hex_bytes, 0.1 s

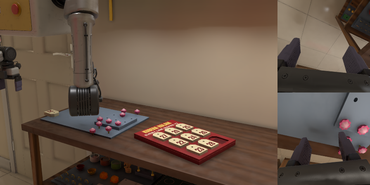R -228 418 1306, 0 100 0, 99 0 -11, 60. L -659 381 1558, 0 100 0, 94 0 -33, 94. Camera 499, 0 26 97, 100 1 0

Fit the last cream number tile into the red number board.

8BC70680080B7FE69C5B6800800800800800800000
